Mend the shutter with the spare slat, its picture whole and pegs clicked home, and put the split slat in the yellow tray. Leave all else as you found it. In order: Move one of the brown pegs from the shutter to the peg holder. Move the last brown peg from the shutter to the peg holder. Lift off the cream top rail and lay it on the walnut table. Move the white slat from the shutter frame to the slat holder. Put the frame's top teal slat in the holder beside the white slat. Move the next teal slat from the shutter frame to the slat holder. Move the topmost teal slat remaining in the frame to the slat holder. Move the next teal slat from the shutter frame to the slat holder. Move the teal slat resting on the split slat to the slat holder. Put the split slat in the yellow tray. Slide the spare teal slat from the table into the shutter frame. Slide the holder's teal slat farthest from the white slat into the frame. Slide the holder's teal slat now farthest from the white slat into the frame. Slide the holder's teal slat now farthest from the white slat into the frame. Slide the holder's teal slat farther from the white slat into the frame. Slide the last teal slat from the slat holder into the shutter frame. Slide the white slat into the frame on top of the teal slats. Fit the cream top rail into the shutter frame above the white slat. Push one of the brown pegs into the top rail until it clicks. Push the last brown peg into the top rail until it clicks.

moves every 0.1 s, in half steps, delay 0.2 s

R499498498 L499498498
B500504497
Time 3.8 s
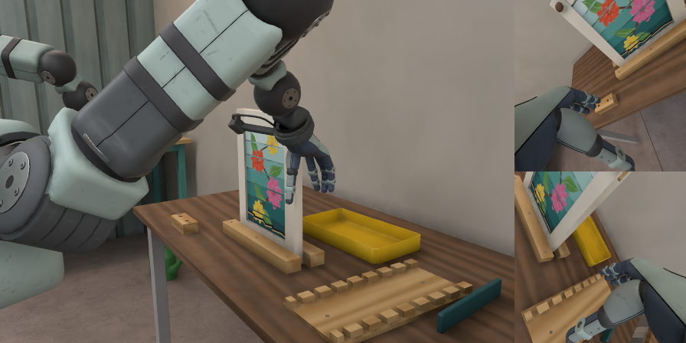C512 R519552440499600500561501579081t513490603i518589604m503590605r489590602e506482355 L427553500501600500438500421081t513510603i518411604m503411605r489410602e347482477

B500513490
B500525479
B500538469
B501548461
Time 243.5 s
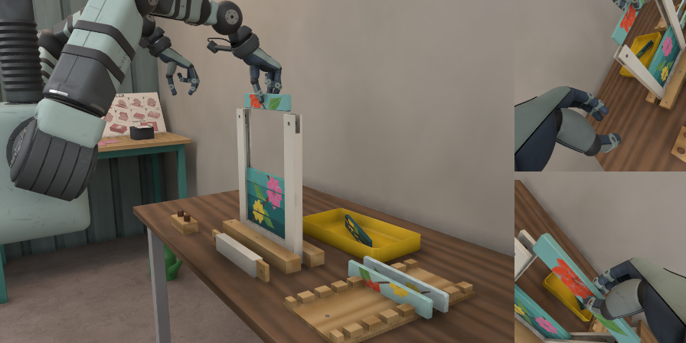C512 R504516516502600500586499550006t513529605i520547606m505548606r492536548e450466439 L449510559500600500401500484030t513482604i520439605m505439605r492466555e362480555

R500508497
R498508496
R498506496
hold
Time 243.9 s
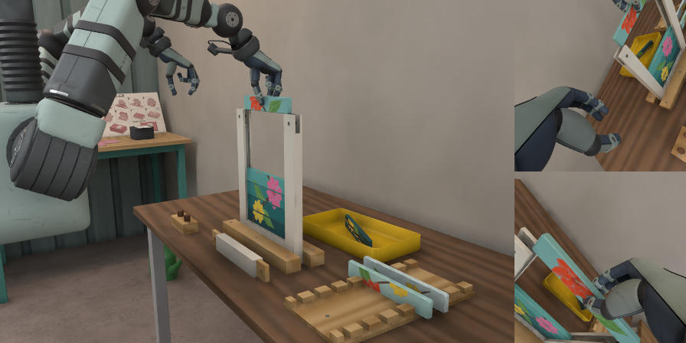C512 R504517516502600500586499551006t513529605i520547606m505548606r492536548e450467439 L449510559500600500401500484030t513482604i520439605m505439605r492466555e362480555

hold
hold
R500518497
R500540497
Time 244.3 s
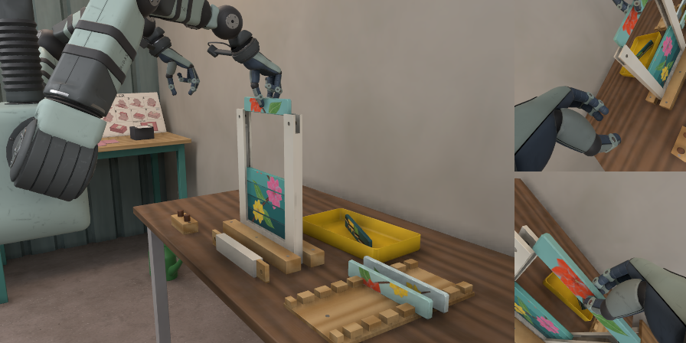C512 R504518516502600500586499551006t513529605i520547606m505548606r492536548e451467439 L449510559500600500401500484030t513482604i520439605m505439605r492466555e362480555

R500552497
R500556497
R500570497e531518505
R500586497
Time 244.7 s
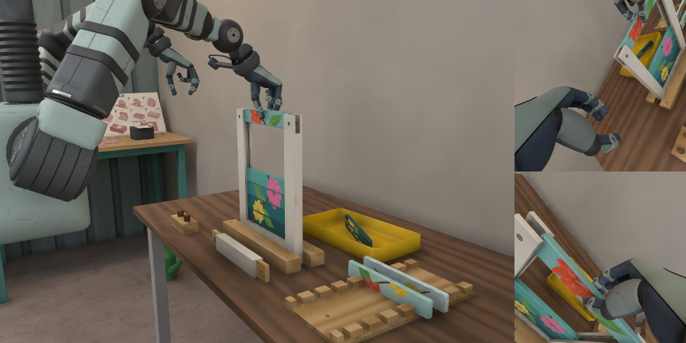C512 R504526516502600500586499550006t513529605i520547606m505547606r492536548e453467438 L449510559500600500401500484030t513482604i520439605m505439605r492466555e362480555

R502596497
R501592498500500500500
R500572497
R500550497
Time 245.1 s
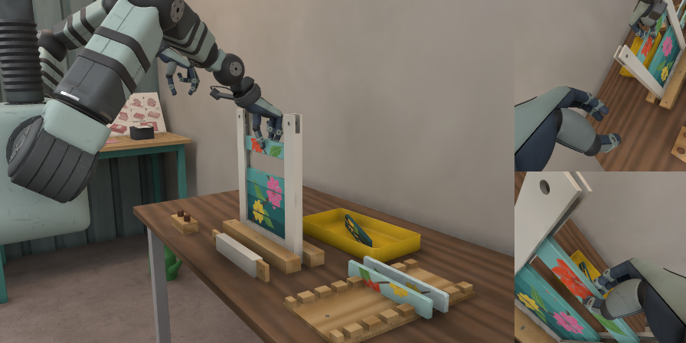C512 R504545516501600500586499551006t513528605i520547606m505547606r492536548e459472440 L449510559500600500401500484030t513482604i520439605m505439605r492466555e362480554

R500526497
R500508497
hold
hold
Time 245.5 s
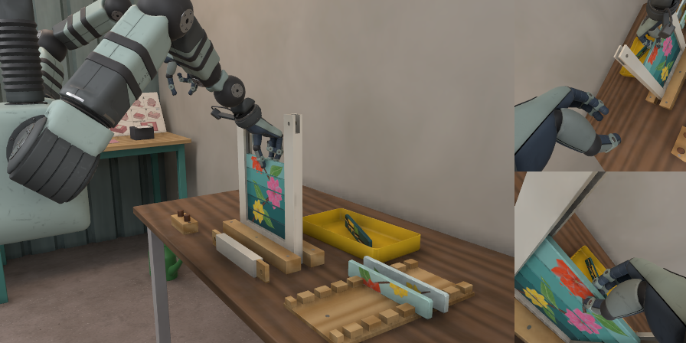C512 R504554516501600500586499550006t513528605i520547606m505547606r492536548e463475443 L449510559500600500401500484030t513482604i520439605m505439605r492466555e362480554

Rt501506498i499497499m500498499
R500500497t500502500i500499500m500499500
Rt500499500i500501500m500501500
hold
R500498497t500499500i500501500m500501500
R500490497i500502500m500502500
R500470497t500497500i500503500m500503500
R496450495t500494500i500508500m500507500r500499502
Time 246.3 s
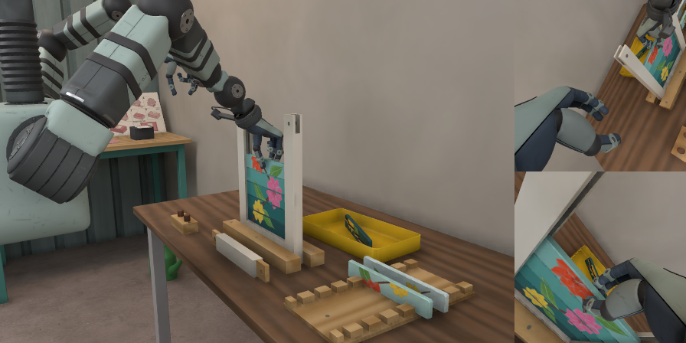C512 R504554516501600500586499550009t513526605i520548606m505548606r492536548e463475443 L449510559500600500401500484030t513482604i520439605m505439605r492466555e362480554

R486442475502502501500t500495499i500506499r500499504
R475448452500504503500t500498499r500499505
R466472425t500501500r500499505
R458496405t500502500
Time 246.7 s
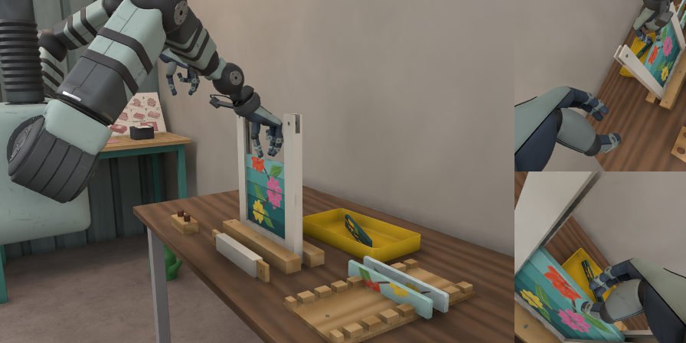C512 R503546514501600500587499550020t513522605i520554606m505554606r492535550e460471439 L449510559500600499401500484030t513482604i520439605m505439605r492466555e362480554

R468514395
R487526396r500500501
R510540401
R531550406e542516432
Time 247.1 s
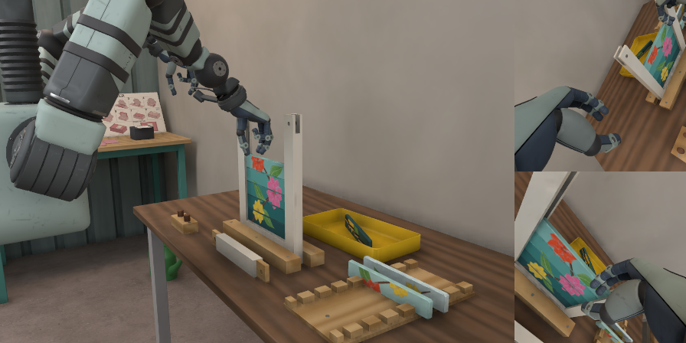C512 R496544496501600500587499549020t513523605i520555605m505555606r492534555e458464422 L449510559500600500401500484030t513482604i520439605m505439605r492466555e362480554

R542556412
R548556414
R555552419
R564550426
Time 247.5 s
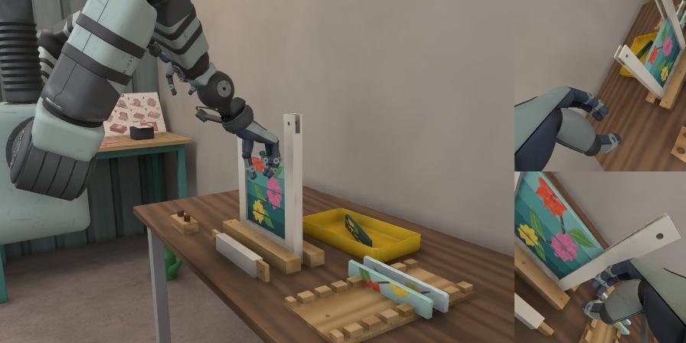C512 R501554476500600500587500549020t513523605i520555605m505555606r492534555e465467407 L449510559500600499401500484030t513482604i520439605m505439605r492466555e362480555

R577546435
R589538446
R595532455
R598530460
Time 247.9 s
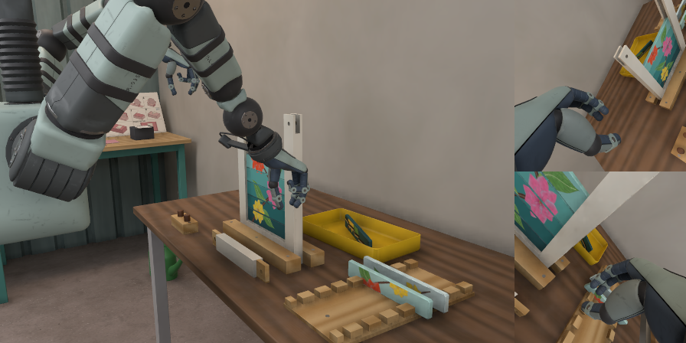C512 R515564460500600500587500549020t513523605i520555605m505555606r492534555e474475394 L449510559500600500401500484030t513482604i520439605m505439605r492466555e362480555

R599528463500500500500
R599528466
R596530466
R591536467
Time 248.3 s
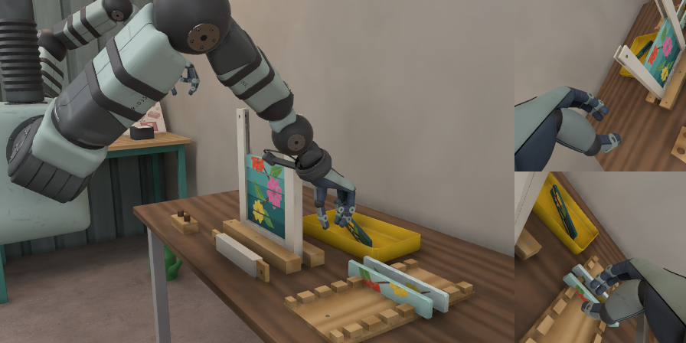C512 R536571452500600500587500549020t513523605i520555605m505555606r492534555e482484390 L449510559500600500401500484030t513482604i520439605m505439605r492466555e362480555

R568554475498500499500e537554514
R541568485
R518568493
R502558497
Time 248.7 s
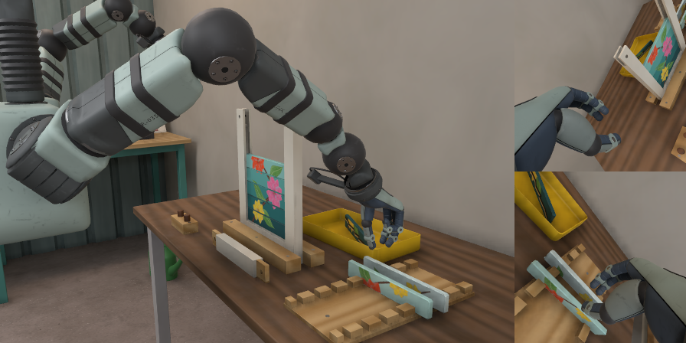C512 R555580446500600500587500549020t513523605i520555605m505555606r492534555e489494392 L449510559500600500401500484030t513482604i520439605m505439605r492466555e362480555

R496548499
R496540499
R497524500
hold
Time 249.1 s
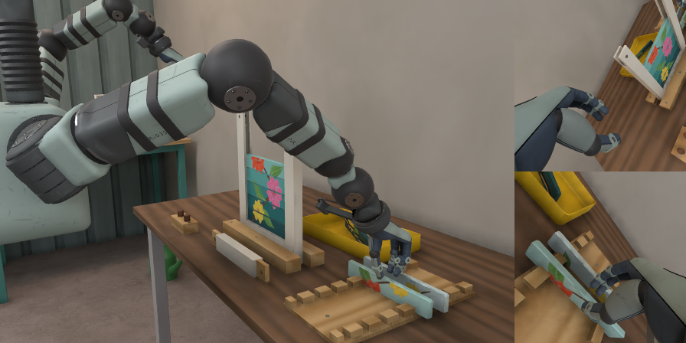C512 R558593445500600499587500549020t513523605i520555605m505555606r492534555e494502395 L449510559500600500401500484030t513482604i520439605m505439605r492466555e362480555

hold
hold
R498498499
hold
hold
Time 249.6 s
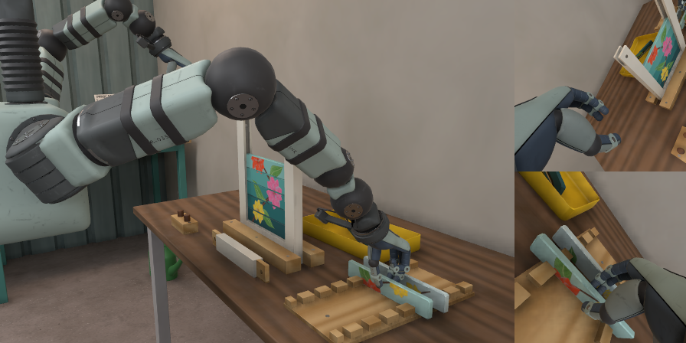C512 R558597445500600500587500549020t513523605i520555605m505555606r492534555e494504395 L449510559500600500401500484030t513482604i520439605m505439605r492466555e362480555

R499498502
hold
R497498500
hold
Rt500502500i500499500m500497499
R500502500t500505500i500496500m500494499
R500506503
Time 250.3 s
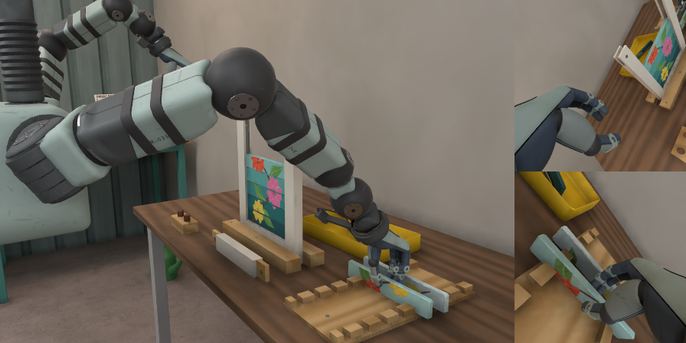C512 R557597445500600500587500549020t513523605i520555605m505555606r492534555e494504395 L449510559500600500401500484030t513482604i520439605m505439605r492466555e362480555

R499506504t500505500i500496500m500495500
R499506504t500505500i500496500m500495500
R499506502t500505500i500496500m500495500
R497506500t499500500i500496500m500501500
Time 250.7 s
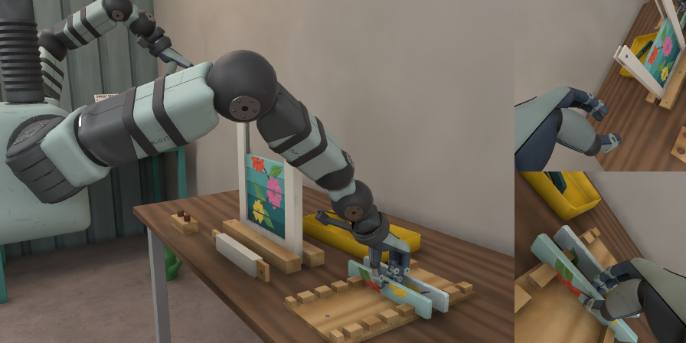C512 R558598446500600500587500549010t513528605i520551605m506549605r492534555e495505396 L449510559500600500401500484030t513482604i520439605m505439605r492466555e362480555

Ri500495500
Rt500505499i499500500m500497499
Rt501510497i499498498m499494498r500500499
Rt501511497i499498498r500500497
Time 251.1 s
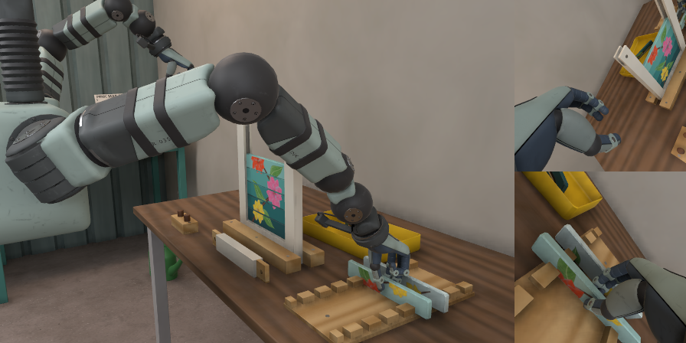C512 R558599446500600500587500549008t512528605i521548606m506550605r492534555e495505397 L449510559500600500401500484030t513482604i520439605m505439605r492466555e362480555

Ri499497499
Rm500495498
Ri499496499r500500498
Rr500500498
R498496499
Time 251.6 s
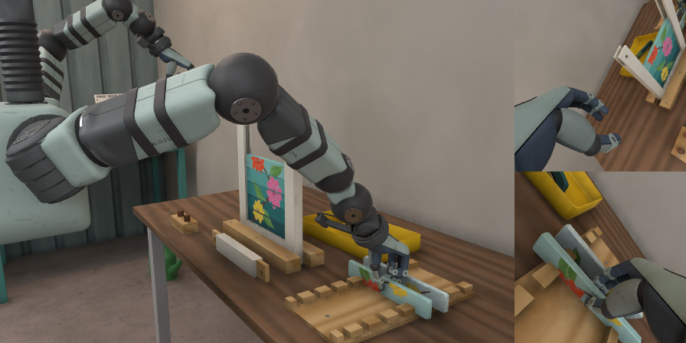C512 R558599446500600500587500549006t512530605i520549605m505548606r492534552e495506397 L449510559500600500401500484030t513482604i520439605m505439605r492466555e362480555

R498476499r500500498
R498452499
R497424500
R496404499t502509498r500501499
R493394502
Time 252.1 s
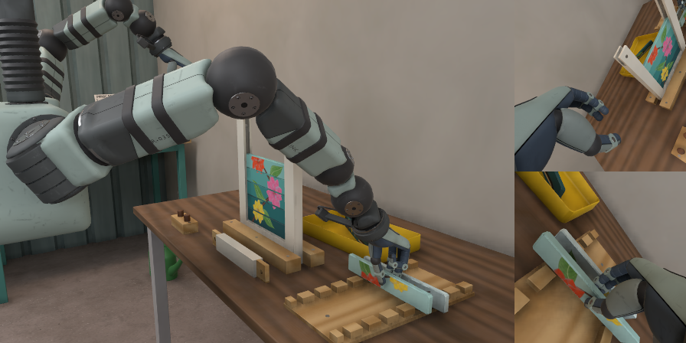C512 R558595446500600500587500549006t512530605i520548605m506548606r492534550e494503396 L449510559500600500401500484030t513482604i520439605m505439605r492466555e362480555

R488392506
R483394510e469452492
R479394515
R478394513502500501500
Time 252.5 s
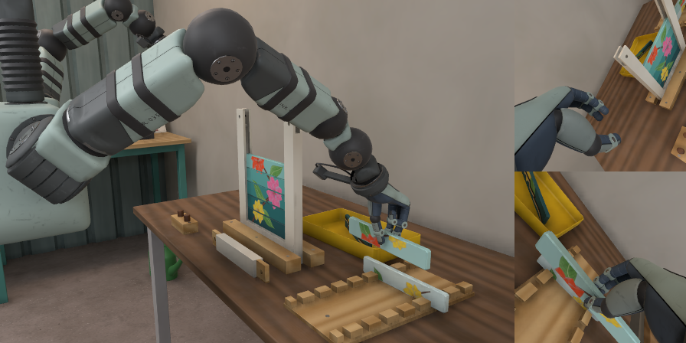C512 R557573447500600500587500549006t513530605i520549605m506548606r492535549e488491393 L449510559500600500401500484030t513482604i520439605m505439605r492466555e362480555

R477394515
R477396515
R478394516
R477394515
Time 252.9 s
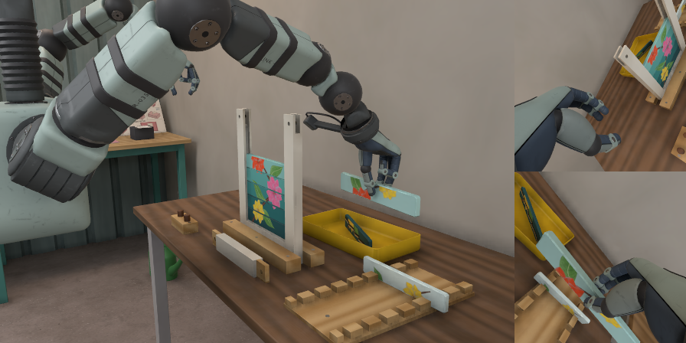C512 R552551450500600500587500549006t513530605i520549605m506548606r492535549e480481392 L449510559500600500401500484030t513482604i520439605m505439605r492466555e362480555

R475396517
R469400525
R463408537
R455422551
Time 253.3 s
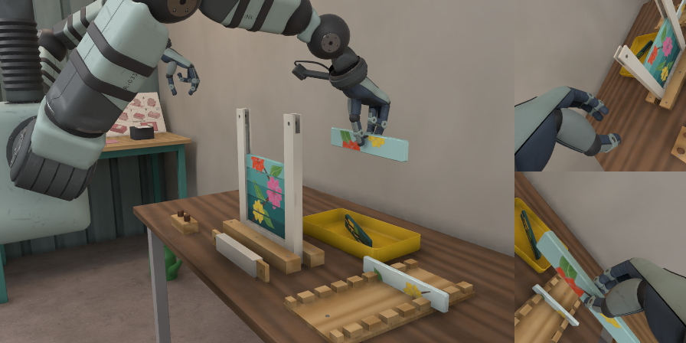C512 R548529453500600500587500549006t513530605i520549605m506548606r492535549e472472396 L449510559500600500401500484030t513482604i520439605m505439605r492466555e362480555

R447438565
R442458576
R438476581t500509497r500501499
R439488584
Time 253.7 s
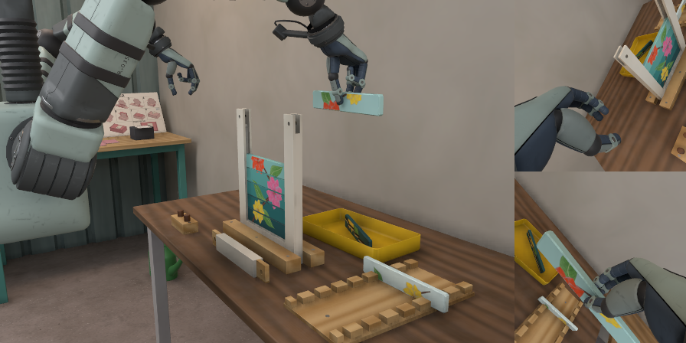C512 R539512464500600500587500549006t513530605i520549605m506548606r492535549e464466404 L449510559500600500401500484030t513482604i520439605m505439605r492466555e362480555

R439496584e486498549
R437498586503500500500
R437498586
R437498586
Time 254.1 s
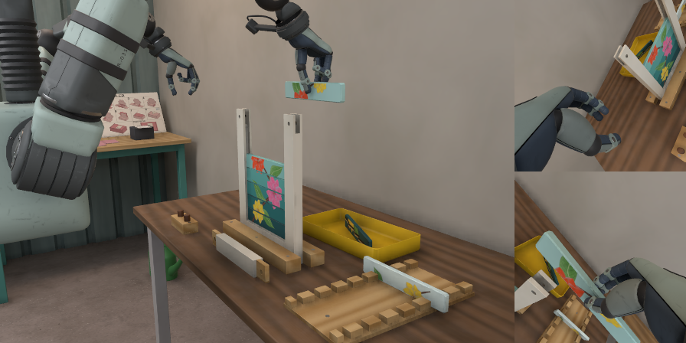C512 R526509482500600499587500549006t513530605i520549605m506548606r492536548e460464415 L449510559500600500401500484030t513482604i520439605m505439605r492466555e362480555

R439500584
R443502582
R450508575
R463514557
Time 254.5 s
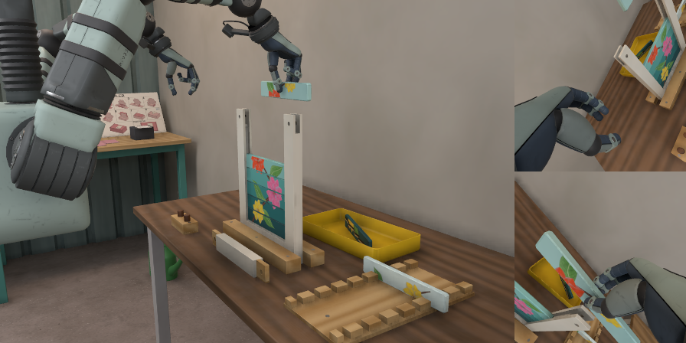C512 R512509501500600500587500549006t513530605i520549605m506548606r492536548e454464428 L449510559500600500401500484030t513482604i520439605m505439605r492466555e362480555

R477518538
R490512517
R496504502
hold
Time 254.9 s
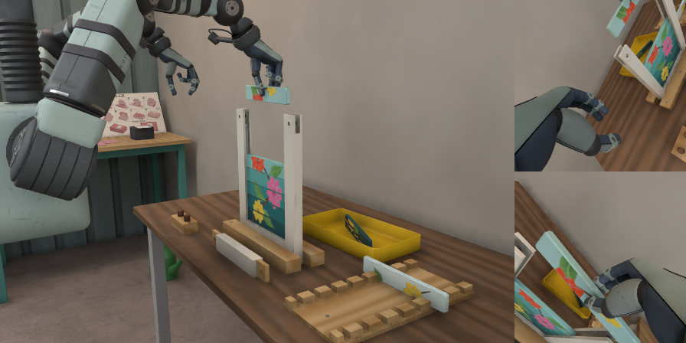C512 R504512515500600500587500549006t513530605i520549605m506548606r492536548e451466438 L449510559500600499401500484030t513482604i520439605m505439605r492466555e362480555

hold
hold
hold
R501498496
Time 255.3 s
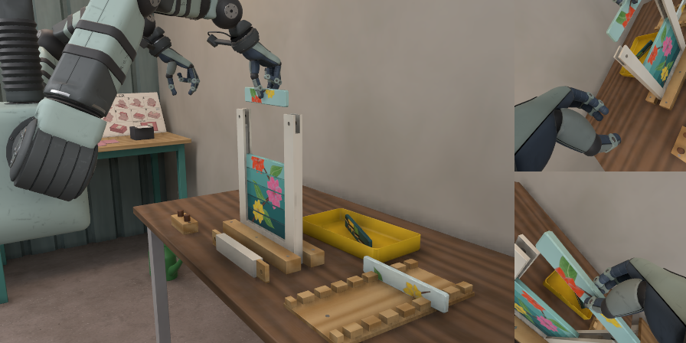C512 R504513515500600500587500549006t513530605i520549605m506548606r492536548e451467439 L449510559500600500401500484030t513482604i520439605m505439605r492466555e362480555

hold
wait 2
R500506497498498499500
R500512497497494498500
R501516498497492498500
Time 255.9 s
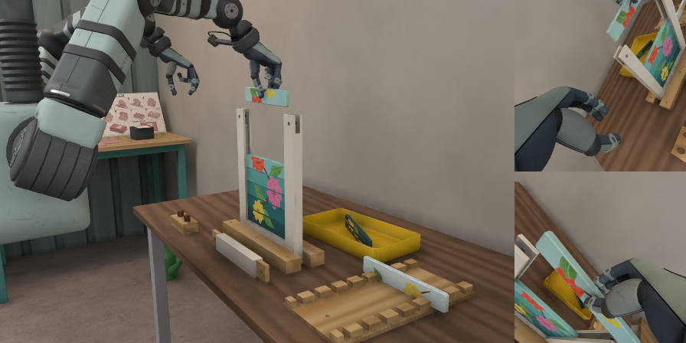C512 R504513515500600500587500549006t513530605i520549605m506548606r492536548e451467439 L449510559500600500401500484030t513482604i520439605m505439605r492466555e362480555

R501514498497494500500
R500508497
R500502497500498500500
hold
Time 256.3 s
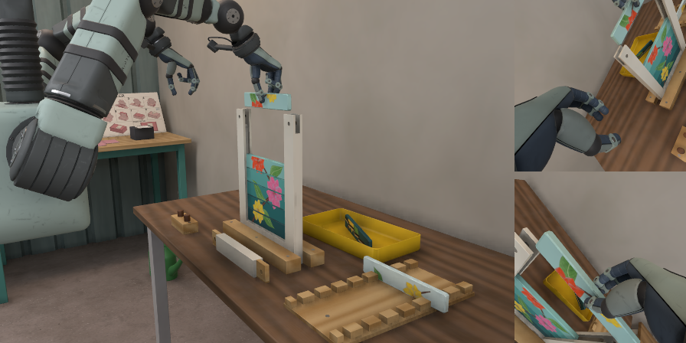C512 R504516516501600498585500553006t513530605i520549605m506548606r492536548e452467439 L449510559500600500401500484030t513482604i520439605m505439605r492466555e362480555

R498498496
hold
R497498498499502502500
R498498499498502503500
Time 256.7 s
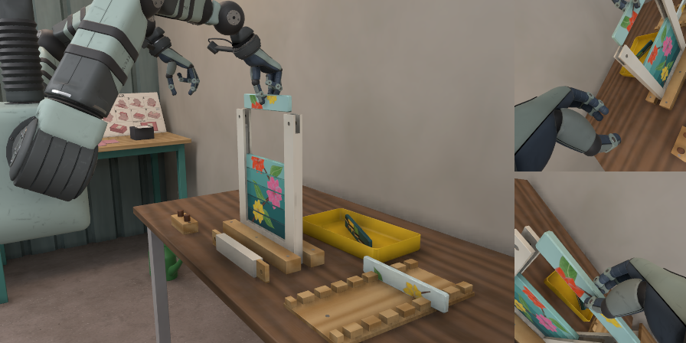C512 R504516516501600498584501554006t513530605i520549605m506548606r492536548e452467439 L449510559500600500401500484030t513482604i520439605m505439605r492466555e362480555

R498500499
R500502497
R498504496
R498504496
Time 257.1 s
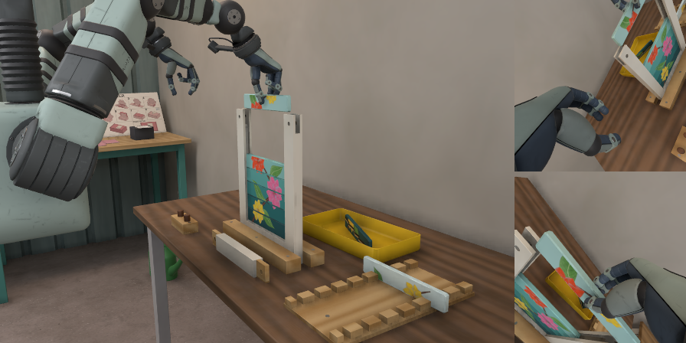C512 R504516516499600497585502553006t513530605i520549605m506548606r492536548e452468440 L449510559500600499401500484030t513482604i520439605m505439605r492466555e362480555

R498504496
R500506497
hold
hold
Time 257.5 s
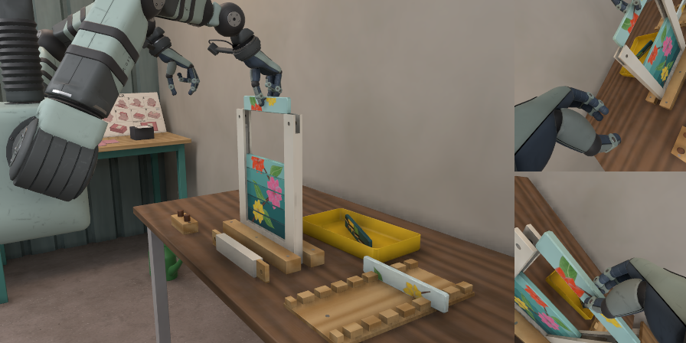C512 R504518516499600497585502553006t513530605i520549605m506548606r492536548e452468439 L449510559500600500401500484030t513482604i520439605m505439605r492466555e362480555

hold
R498516496
R498532496
R500542497t500508497i500497499m499494497
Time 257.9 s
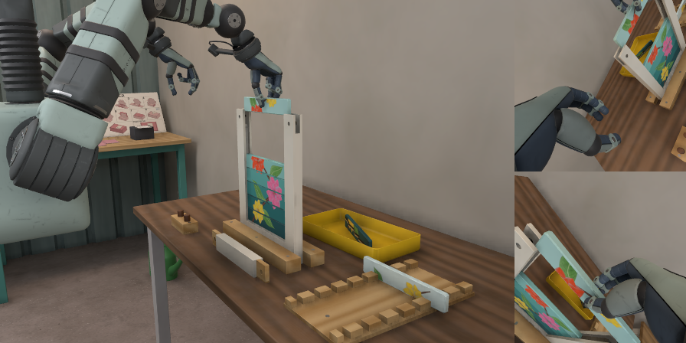C512 R504518516499600497585502553006t513530605i520549605m506548606r492536548e452468440 L449510559500600500401500484030t513482604i520439605m505439605r492466555e362480555

R498546499
R498552499
R500558497
R500566497
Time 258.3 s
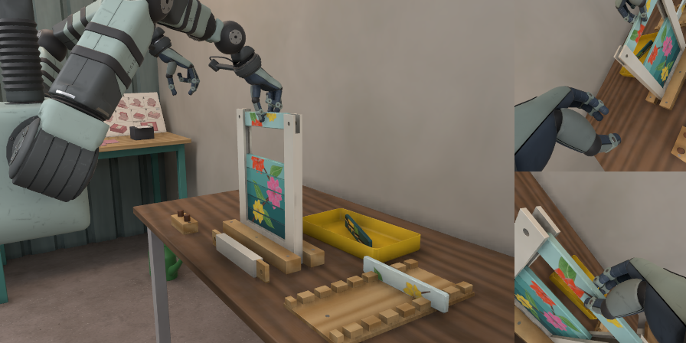C512 R504528516499600497585502553006t512529605i520548605m505547605r492536548e455469439 L449510559500600500401500484030t513482604i520439605m505439605r492466555e362480555

R500568497
R500556497
R500536497e521516505
R498516496
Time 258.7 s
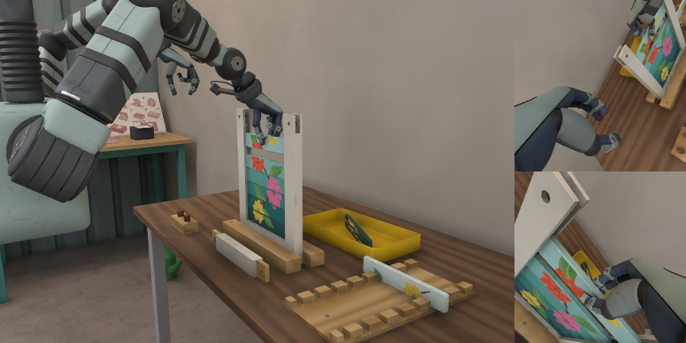C512 R504542516499600497585503553006t512529605i520548605m505547605r492536548e460472440 L449510559500600500401500484030t513482604i520439605m505439605r492466555e362480555

hold
hold
R500498497
Rt500506498i499498499m500496498
R500500497t500502500i500499500m500499500
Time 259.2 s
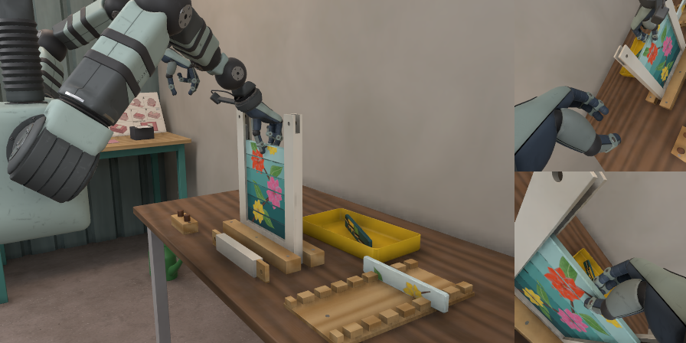C512 R504546516499600497585502553006t512529605i520548605m505547605r492536548e462473440 L449510559500600500401500484030t513482604i520439605m505439605r492466555e362480555

Rt500499500i500501500m500501500
hold
Rt500499500i500501500m500501500
R500496497i500502500m500501500
R500490497t500497500i500503500m500503500
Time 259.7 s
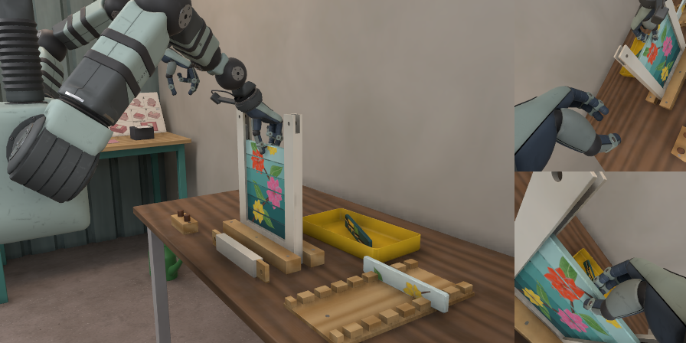C512 R504546516499600497585502553009t512527605i520549605m505549605r492536548e462473440 L449510559500600500401500484030t513482604i520439605m505439605r492466555e362480555

R500472497t500495500i500505500m500506500r500499502
R496452495t500496500r500499504
R488444479504504498500r500498505
R479448457507510498500t501500500r500499505
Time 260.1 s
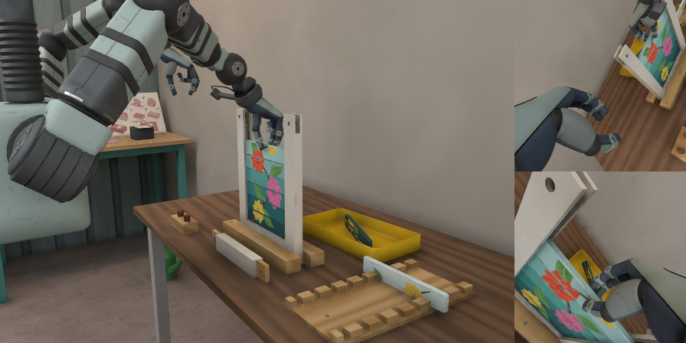C512 R504542516499600497585502553016t512524605i520553605m505553605r492535549e462473440 L449510559500600499401500484030t513482604i520439605m505439605r492466555e362480555

R468470429506508499500r500499504
R459494408
R466514398
R481528397
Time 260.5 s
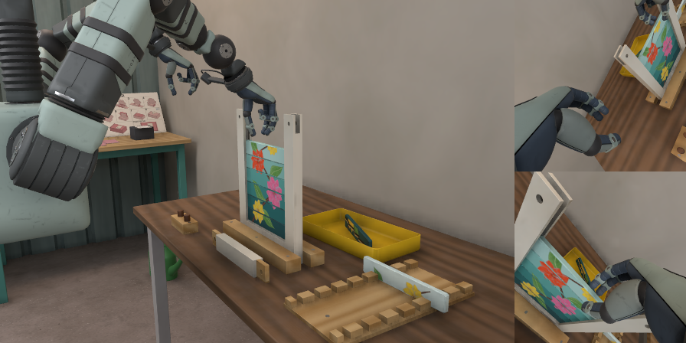C512 R499534505500600500587500549019t513523605i520555605m505555605r492534555e458466430 L449510559500600499401500484030t513482604i520439605m505439605r492466555e362480555

R505542402
R526554410
R537562416
R542566419
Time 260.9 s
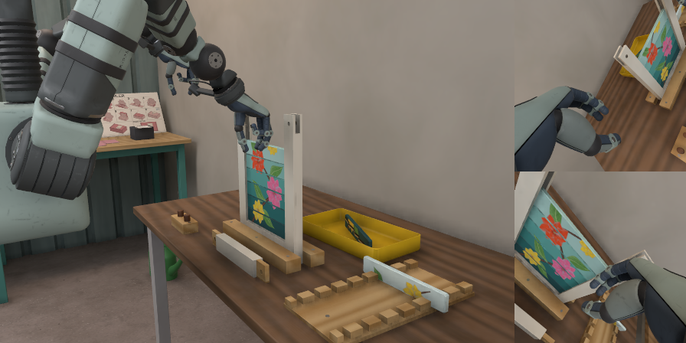C512 R497540484500600500587500549019t513523605i520555605m505555605r492534555e460463411 L449510559500600500401500484030t513482604i520439605m505439605r492466555e362480555

R549564422
R559560427e550546445
R570554438
R582550449
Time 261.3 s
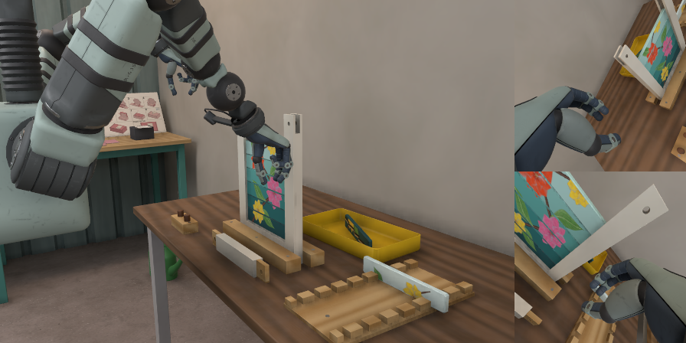C512 R507554468500600500587500549019t513523605i520555605m505555605r492534555e468469399 L449510559500600499401500484030t513482604i520439605m505439605r492466555e362480555

R593542461498500499500
R600536472
R601532477
R601530477
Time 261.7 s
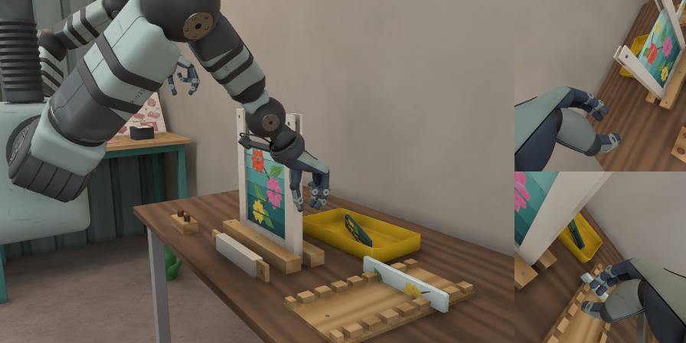C512 R525564458500600500587500549019t513523605i520555605m505555605r492534555e478480390 L449510559500600500401500484030t513482604i520439605m505439605r492466555e362480555

R601530477
R601532477
R599534480
R591540480
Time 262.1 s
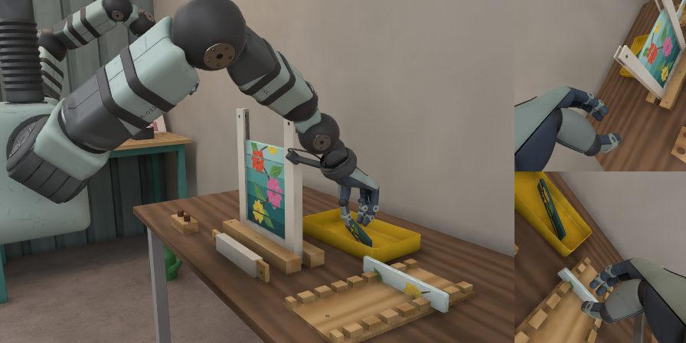C512 R548571454500600500587500549019t513523605i520555605m505555605r492534555e485488392 L449510559500600500401500484030t513482604i520439605m505439605r492466555e362480555

R568556485
R540568490500502500500
R515566496
R503558500
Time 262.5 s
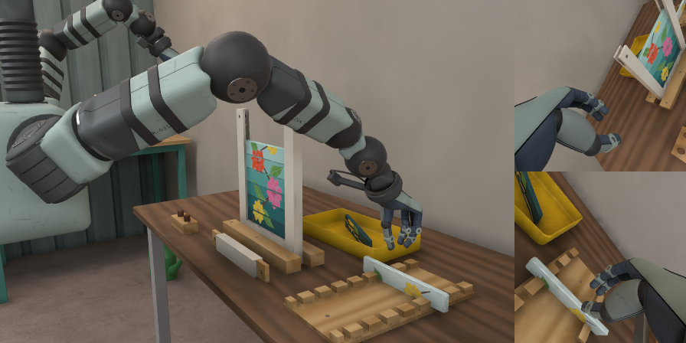C512 R565582450500600500587500549019t513523605i520555605m505555605r492534555e493499399 L449510559500600500401500484030t513482604i520439605m505439605r492466555e362480555

R498548499
R497540498
R498524499
hold
